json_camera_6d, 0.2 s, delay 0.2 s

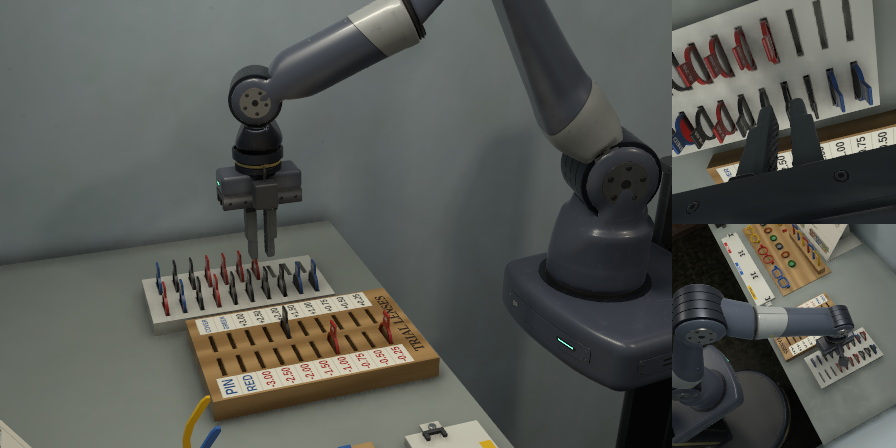R -107 34 1192, 0 91 40, 95 -13 30, 13. Camera 609, 0 -91 -41
{"arm": {"position": [-0.107, 0.034, 1.192], "rotation": [-0.323, -0.384, 0.865, 0.946, -0.128, 0.296], "gripper": 0.013}}

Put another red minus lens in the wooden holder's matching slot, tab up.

{"arm": {"position": [-0.121, 0.023, 1.237], "rotation": [-0.322, -0.388, 0.863, 0.947, -0.130, 0.295], "gripper": 0.013}}
